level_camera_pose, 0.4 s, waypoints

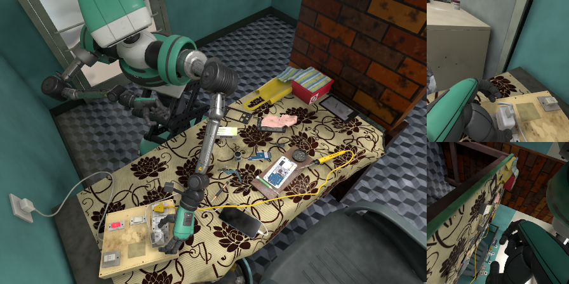R -271 809 688, 48 37 -80, 85 2 53, 20, tips 17 22 107, 17 72 108, 6 44 74, -10 40 66, -21 40 59. L -224 847 237, -74 67 -13, -23 -7 97, 60, tips 15 -9 124, 24 -84 125, 6 -85 125, -10 -40 66, -22 -39 59. Camera 937, -6 81 58, 100 7 0
R432702422548537420585502553020t500500500i500500500m500500500r500500500l500500500 L444712309426567487477493597060t500500500i500500500m500500500r500500500l500500500

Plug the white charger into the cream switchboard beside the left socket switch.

Rt500501500m500500499 L455697311426566487478494597060l500500499
